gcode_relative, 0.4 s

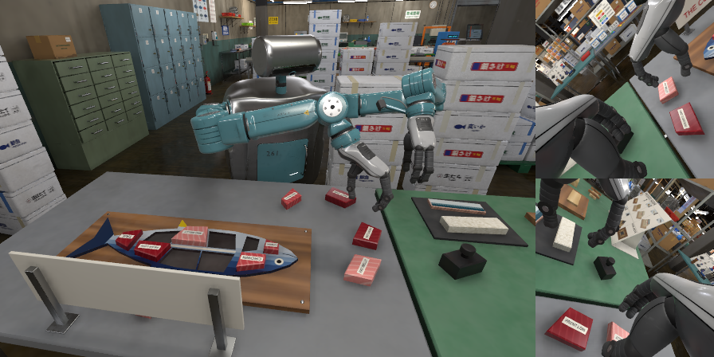R 613 50 143, 0 0 -100, 86 51 0, 47, tips 15 15 125, 21 77 126, 4 78 126. L 581 199 173, 1 0 -100, -94 34 -1, 45, tips 15 -16 124, 21 -77 126, 4 -77 126. Base. Camera 1068 -315 492, -85 24 -48, 28 96 -2

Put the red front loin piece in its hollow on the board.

T1 G91 G1 X0.0 Y0.0 Z0.0 A0.0 B0.0 C0.0 S47.3
M100 (base) 0.0 -1.0 1.1
